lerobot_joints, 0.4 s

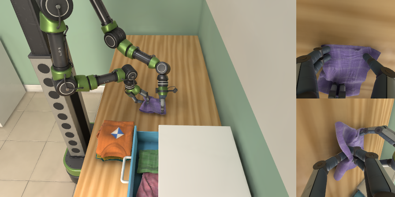R joints -31 -14 100 0 -87 31, 409 -76 812, 63 0 -77, 77 0 63, 0, tips 0 -4 141, 12 8 145, -12 9 145. L joints -29 20 58 38 -63 106, 512 -88 797, 0 2 -100, 0 -100 -2, 81, tips 0 53 145, 12 -45 147, -12 -45 147. Torso joints 723. Base. Camera 470 -1089 1765, -3 74 -67, 100 3 -1
{"right_j1.pos": -31.0, "right_j2.pos": -14.4, "right_j3.pos": 100.2, "right_j4.pos": 0.2, "right_j5.pos": -86.5, "right_j6.pos": 30.9, "right_grip.pos": 0, "right_thumb_x.pos": 0.0, "right_thumb_y.pos": -3.9, "right_thumb_z.pos": 141.1, "right_index_x.pos": 11.5, "right_index_y.pos": 7.8, "right_index_z.pos": 144.8, "right_middle_x.pos": -11.5, "right_middle_y.pos": 8.6, "right_middle_z.pos": 145.1, "left_j1.pos": -29.3, "left_j2.pos": 20.3, "left_j3.pos": 58.3, "left_j4.pos": 38.1, "left_j5.pos": -62.9, "left_j6.pos": 106.0, "left_grip.pos": 64, "left_thumb_x.pos": 0.0, "left_thumb_y.pos": 52.6, "left_thumb_z.pos": 145.2, "left_index_x.pos": 11.5, "left_index_y.pos": -45.1, "left_index_z.pos": 146.6, "left_middle_x.pos": -11.5, "left_middle_y.pos": -44.9, "left_middle_z.pos": 146.9, "t1.pos": 723.1, "forward.pos": 0.0, "left.pos": 0.0, "turn_left.pos": 0.0}

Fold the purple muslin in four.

{"right_j1.pos": -31.1, "right_j2.pos": -14.5, "right_j3.pos": 100.3, "right_j4.pos": 0.2, "right_j5.pos": -86.6, "right_j6.pos": 30.9, "right_grip.pos": 0, "right_thumb_x.pos": 0.0, "right_thumb_y.pos": 8.4, "right_thumb_z.pos": 133.9, "right_index_x.pos": 11.5, "right_index_y.pos": -4.9, "right_index_z.pos": 138.5, "right_middle_x.pos": -11.5, "right_middle_y.pos": -4.8, "right_middle_z.pos": 138.5, "left_j1.pos": -30.1, "left_j2.pos": 21.0, "left_j3.pos": 57.1, "left_j4.pos": 37.6, "left_j5.pos": -62.1, "left_j6.pos": 106.6, "left_grip.pos": 73, "left_thumb_x.pos": 0.0, "left_thumb_y.pos": 58.4, "left_thumb_z.pos": 145.1, "left_index_x.pos": 11.5, "left_index_y.pos": -49.5, "left_index_z.pos": 146.6, "left_middle_x.pos": -11.5, "left_middle_y.pos": -52.3, "left_middle_z.pos": 145.8, "t1.pos": 722.9, "forward.pos": 0.0, "left.pos": 0.1, "turn_left.pos": 0.0}
